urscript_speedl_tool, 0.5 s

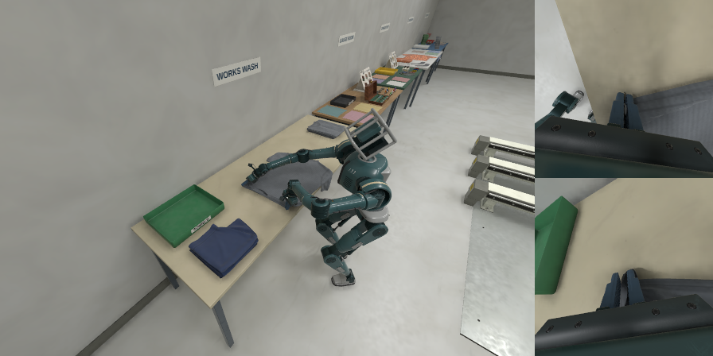R -198 1087 1290, -74 67 -2, 31 36 88, 13. L 113 1083 1036, -17 99 3, -47 -11 88, 4. Base. Camera 1110, -1 62 78, 100 2 0

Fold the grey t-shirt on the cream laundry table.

speedl(in_tool([0.018, -0.015, -0.025, 0.01, 0.01, 0.00]), a=5) # right
rq_move(189) # right
speedl(in_tool([0.000, 0.000, 0.000, 0.00, 0.00, 0.00]), a=5) # left
rq_move(242) # left
set_base([0.000, 0.000, 0.000])
